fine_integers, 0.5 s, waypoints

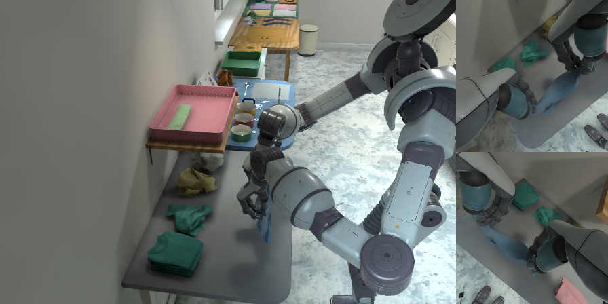R 505 105 960, -40 0 -92, 90 18 -40, 0, tips 21 46 154, 30 67 156, 6 63 155. L 504 265 957, -40 0 -91, -90 16 40, 0, tips 21 -54 153, 30 -71 154, 6 -63 154. Base. Camera 456 1285 1892, 13 -82 -56, -99 -15 -1
50477,10537,96039,-17956,-21487,3808,0,2146,4637,15413,3019,6654,15552,564,6346,15476,50366,26457,95746,18097,-21362,-3830,0,2149,-5358,15263,2969,-7139,15430,557,-6324,15386,0,0,0

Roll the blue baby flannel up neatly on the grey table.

53929,10526,95359,-18400,-22009,3258,0,2189,5828,15027,2903,5848,15191,599,6002,15323,53772,26501,95007,18547,-21859,-3275,0,2262,-5891,15066,2948,-6669,15275,569,-6272,15334,-11,-32,2
